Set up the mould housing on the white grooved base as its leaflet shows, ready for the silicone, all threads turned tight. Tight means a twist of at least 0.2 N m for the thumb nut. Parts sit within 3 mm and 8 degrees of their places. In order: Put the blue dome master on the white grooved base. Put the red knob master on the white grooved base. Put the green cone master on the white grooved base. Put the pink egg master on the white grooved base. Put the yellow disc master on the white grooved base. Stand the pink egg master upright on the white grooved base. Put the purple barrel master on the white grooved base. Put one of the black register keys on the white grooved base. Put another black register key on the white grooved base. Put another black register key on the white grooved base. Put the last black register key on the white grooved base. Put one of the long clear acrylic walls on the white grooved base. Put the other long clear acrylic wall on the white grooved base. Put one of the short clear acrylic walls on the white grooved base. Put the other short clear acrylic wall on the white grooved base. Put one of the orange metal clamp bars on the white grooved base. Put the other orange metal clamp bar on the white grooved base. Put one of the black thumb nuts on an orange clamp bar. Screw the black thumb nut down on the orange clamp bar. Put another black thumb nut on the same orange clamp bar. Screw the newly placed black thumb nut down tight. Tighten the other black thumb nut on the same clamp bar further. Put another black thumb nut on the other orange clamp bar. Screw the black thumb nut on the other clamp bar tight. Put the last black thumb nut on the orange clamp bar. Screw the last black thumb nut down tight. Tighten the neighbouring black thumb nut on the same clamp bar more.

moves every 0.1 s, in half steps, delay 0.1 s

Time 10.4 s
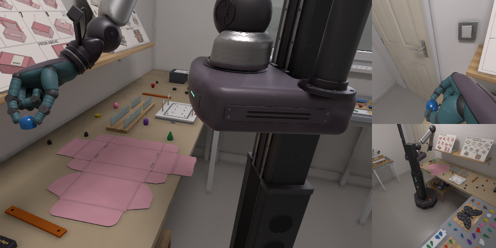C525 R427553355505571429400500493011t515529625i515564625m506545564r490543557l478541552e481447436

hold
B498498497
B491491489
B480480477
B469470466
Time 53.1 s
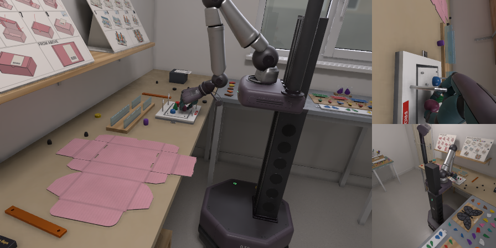C525 R504621552472579555411500455012t516526624i515561626m507545563r489542556l478542551e525492543

hold
Rt500506499i501494498
Rt500501500i500500501
Rt500498500i500502500
Rt500496500i499504500
Rt500490500i500513499m500500502r500499502l500499501
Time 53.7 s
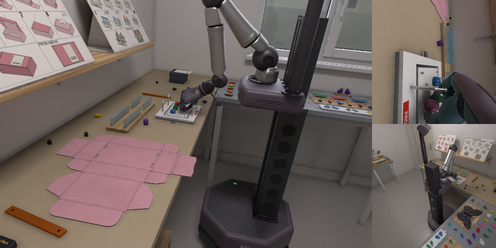C525 R504620552472579555411500454016t515524624i515564626m507545563r489542556l478542551e525492543

Rt500485500i500519499m500498506r500498506l501497503
Rt500491500i500514500m500499504r500499505l500499504
Ri500507500m499500506l501499503
Ri500501500m499500506r500500502l501499505
Rr500500502
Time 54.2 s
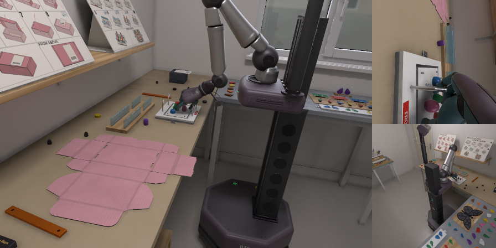C525 R504621552472579555411500454036t515512624i515581626m506544571r490541561l478539556e525492543

Rm500499503r500500502l500500504
R502498501r500500502
R502488501m500500501r500500502
R502470501r500500502
R495448497l501500500
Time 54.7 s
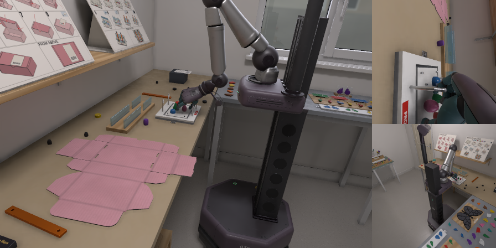C525 R504620552472579555411500454036t515512624i515581625m506543574r490541565l478539560e525491543

R478428491498498499500r500499501
R448428478498496499500
R416440463496494498500
R390462452495494497500
R376478445495494497500
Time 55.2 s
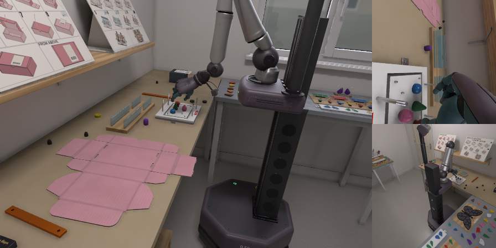C525 R492607547471580553412500452036t515512624i515581625m506544574r490540566l479539560e542477540

R370490442495494497500
R370496442496492498500
R370496442496492500500
R370498442494492499500e459534474
R369498444494494499500e457540471
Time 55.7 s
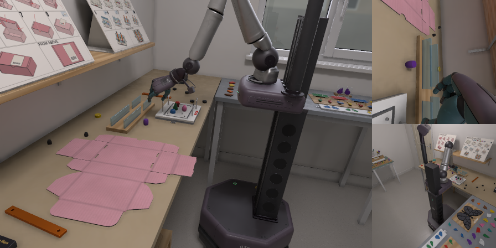C525 R467606536471582549414500448036t515512624i515581625m506544574r490540566l479539560e539480535

R368498445495494497500e455544465
R368502450496494498500
R367506456496494498500
R364514466496492500500
R363522477494492499500
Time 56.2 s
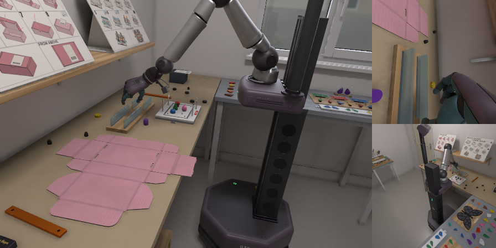C525 R439607525471584546416501445036t515512624i515581625m506544574r490540566l479539560e529489527

R367532492494492499500
R374542509
R387544518496494498500
R404542525
R423534523497496501500
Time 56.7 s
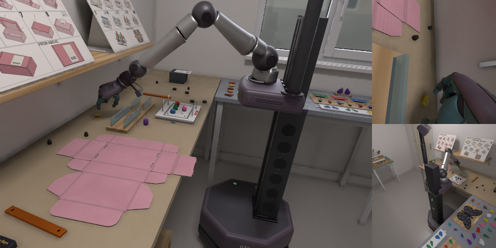C525 R410615524471586541420501441036t515512624i515581625m506544574r490540566l479539560e514513522

R443526518497498501500
R464516513
R482508509
hold
hold
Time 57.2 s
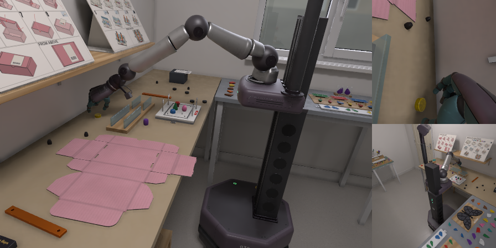C525 R402619526470587540420500440036t515512624i515581625m506544574r490540566l479539560e510521523

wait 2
R504506502t500505500i500495500
R504516502
R504524502t500505500i500495500
R504526502t500504500i500495500
R504524502t500504500i500495500
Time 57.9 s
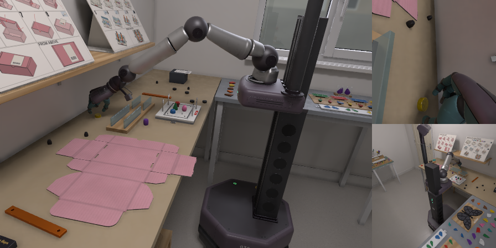C525 R402622526470587540420500440029t515516624i515577625m506544574r490540566l479539560e509523524

R503520504t500504500i500495500
R503512504t500504500i500495500
Rt500504500i500495500
Rt500504500i500494500
Rt500505500i500494500
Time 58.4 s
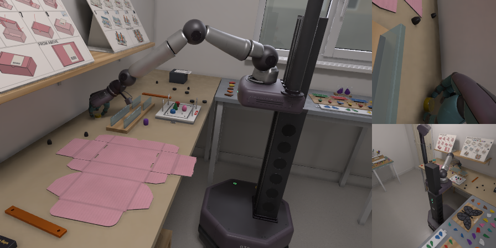C525 R402626527470587540420500440020t515522625i515569626m506543574r490540566l479539560e508526525

Rt500505500i500494500
Rt500502500
Rt500504499i500494498
Rt501509498i501491497m500500497r500501498l500500498
R504490502t501511498i502490497r500500497l501500497
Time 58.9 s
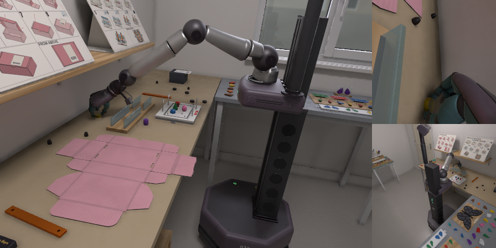C525 R402626527470587540420500440014t515525625i515564626m506543574r490540566l479539559e508526525

R507474499t501507498i501494498m500500497r500500497
R520450497t501505499i501496499m500500497r500500497l501500497
R538428492m500500497r500500497
R565418493m500500497
R589418497i500495499m500500497r500501498l500501499
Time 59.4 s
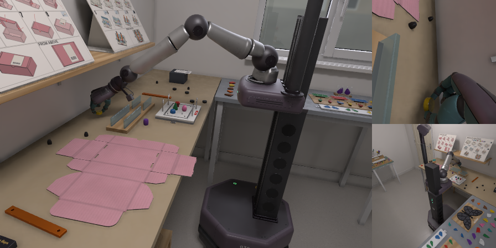C525 R404620526470587540420500440014t515525624i516565625m506544569r490540561l479539555e511519525

R613432504t500506499i500494499l500501499
R629450512t501508498i501492498m500500498l500501499
R638470520501498498500t500509498i501491497m500501498r500501498l500501498e556406583
R640482525501492498500t500510498i501490497m500501498e554424604
R643492529501488498500t501511498i502489497m500501498r500501498l500501498
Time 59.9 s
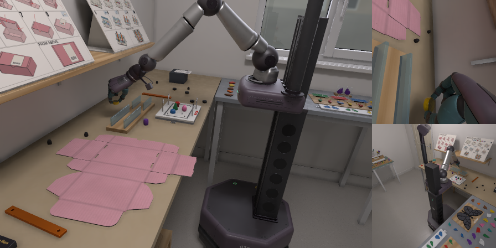C525 R429606527469586540420500439014t515525624i515564625m506544565r490541559l478541553e524492539

R642496531498484499500i502489497m500500498r500501498
R643498529498482499500
R643498529498480499500t501511497r499501499l500500499
R643498529500480500500
R641498528500480500500
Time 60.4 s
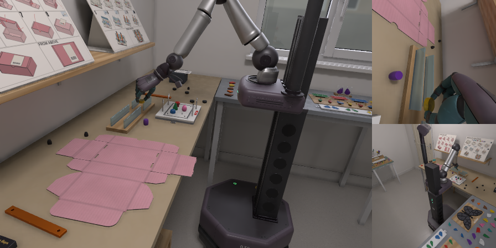C525 R458606533465587536428500430014t515526624i516564625m506545563r490543556l478542551e536484562

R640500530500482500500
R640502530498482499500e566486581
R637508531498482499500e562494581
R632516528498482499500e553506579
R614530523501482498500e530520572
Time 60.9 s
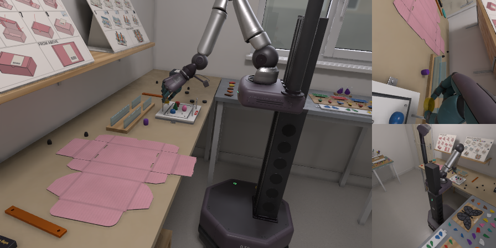C525 R487606539460587531438500421014t515526624i516564625m506545563r489543556l478542551e549481578

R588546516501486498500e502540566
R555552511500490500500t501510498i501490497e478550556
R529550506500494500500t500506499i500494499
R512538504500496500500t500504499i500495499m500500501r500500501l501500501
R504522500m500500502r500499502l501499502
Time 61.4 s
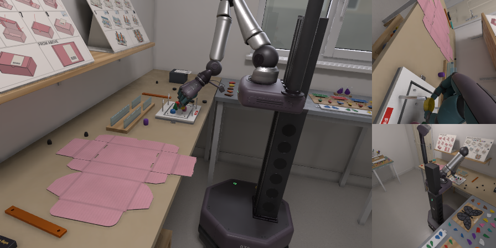C525 R501615541458587527445500416014t515525624i515565625m506545563r489543556l478542551e547490589

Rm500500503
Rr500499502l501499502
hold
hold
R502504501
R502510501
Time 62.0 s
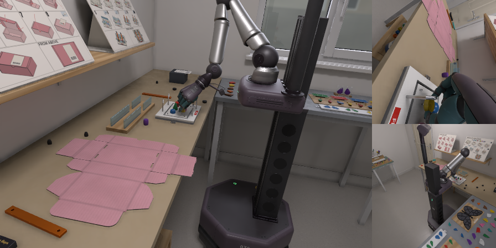C525 R501617541458587527446500416015t515525624i515565626m506544566r490541559l479540554e545491589

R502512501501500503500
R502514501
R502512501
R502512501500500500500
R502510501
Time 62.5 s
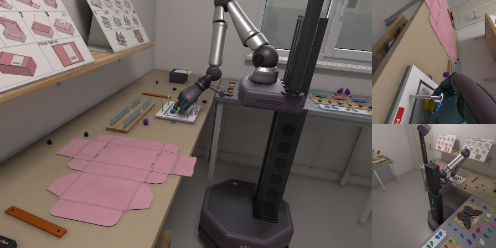C525 R501620542457586527446500416015t515525624i515565626m506544566r490541559l479540554e543495590

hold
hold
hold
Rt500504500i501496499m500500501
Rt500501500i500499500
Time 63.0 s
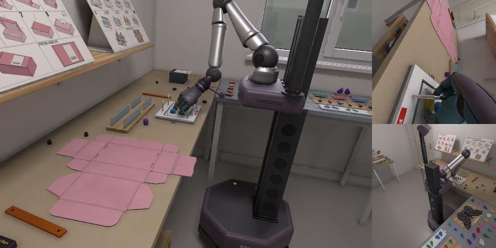C525 R501621542457586527446500416015t515525624i515565626m506544566r490541559l479540554e542496591

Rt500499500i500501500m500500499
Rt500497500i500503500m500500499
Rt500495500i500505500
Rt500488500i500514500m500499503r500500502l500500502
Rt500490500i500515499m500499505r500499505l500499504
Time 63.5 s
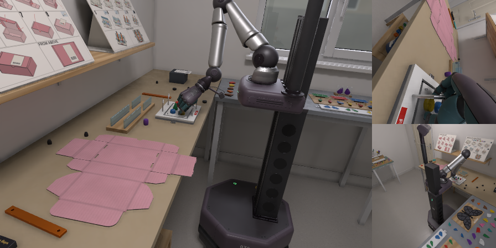C525 R501621542457586527446500416021t515521624i515569626m506544565r490541559l479540554e542496591

Ri500513499m500500506
Rt499494500i500502500m500500505r500499503l501499503
Rt499495500i500497500m500500504r500500502l500500502
hold
Rt500499500i500497500r500500501l500500501
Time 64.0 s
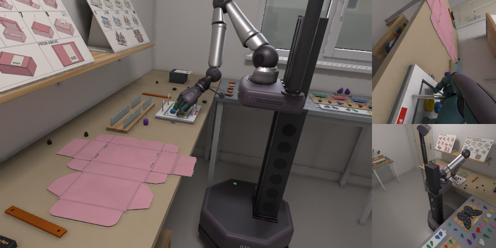C525 R501621542458586527446500416034t515513624i515580625m506543574r490540565l478539559e542496591

R502496501
R500482500500504500500
R501468498498508499500
R497462494497518496500
R489462490494528495500t500502500
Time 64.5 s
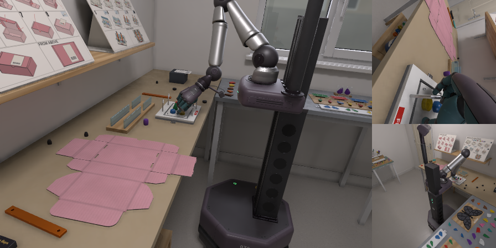C525 R501619542458586528444500417033t515513624i515578625m506543574r490540566l478539559e543493589

R481468485493538492500
R473472482493544492500
R468476479493548492500e485468425
R465480477492550494500e483476428
R463486476490550493500e480484434
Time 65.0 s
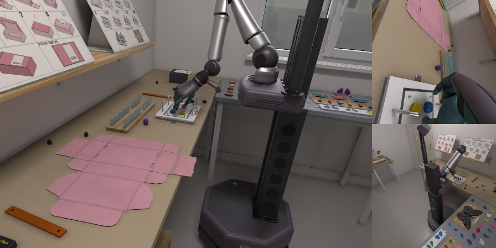C525 R498613539471590533425500434031t516515624i515578625m506543574r490540566l478539559e543484576

R463488476489548494500e480488434
R463492476489548494500e480492438
R463492476488548496500e481496445
R463494476488550496500e480500451
R463494476488550496500
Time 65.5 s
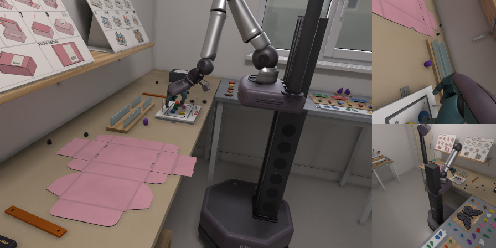C525 R490611534487593534407500464031t516515624i515578625m506543574r490540566l478539559e539482563

R464494479488550498500
R464494479488548498500
R464496479487548500500
R464496479488548501500
R464496479488548501500
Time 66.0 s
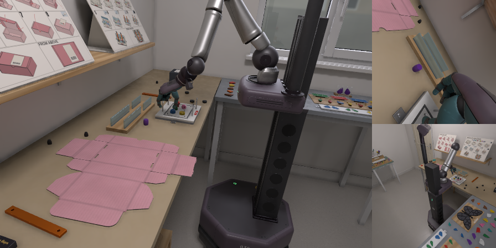C525 R482610529500596527400500499031t516515624i515578625m506543574r490540566l478539559e535483555

R464494479488548501500
R465496480487548503500
R466496478489550503500
R466496478488550505500
R466496478490548506500e469530486
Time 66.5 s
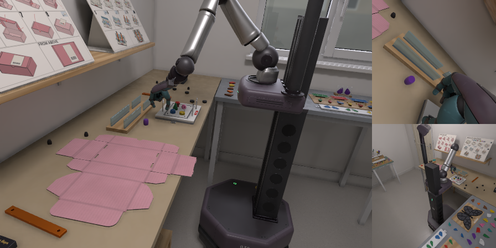C525 R474609524507598518406500534031t516515624i515578625m506543574r490540566l478539559e530487551

R465498480490548506500
R465500480490548506500
R465502480489548508500
R468504479491548509500
R470508480493546510500
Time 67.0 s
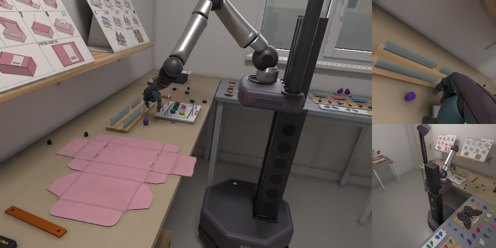C525 R467609519507599507423500564031t516515624i515578625m506543574r490540566l478539559e524493548

R472512484494546508500
R478514486494540508500
R485518490494534508500
R492518494496526507500
R496516498497518505500
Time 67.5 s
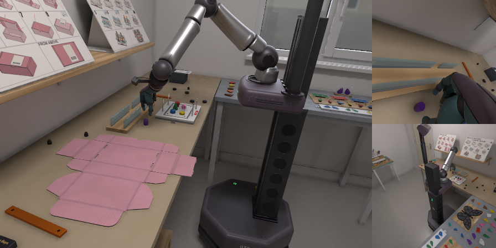C525 R461612515502600501447500585031t516515624i515578625m506543574r490540566l478539559e518500543

R500510500499512502500
hold
hold
hold
R502512501t500505500i500495500
